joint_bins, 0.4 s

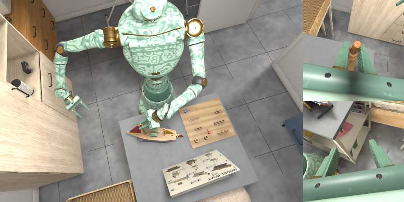R joints -20 84 -20 73 -26 57 -131, 354 -534 193, 55 56 -62, 71 -70 0, 62. L joints 55 9 -57 79 -126 62 -44, 516 -119 313, 19 -80 -57, -97 -24 0, 19. Torso joints 479. Base. Camera 803 7 1414, -37 -4 -93, 7 100 -7

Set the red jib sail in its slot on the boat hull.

127 128 128 128 129 128 128 144 128 128 129 129 129 128 128 78 128 128 128 128
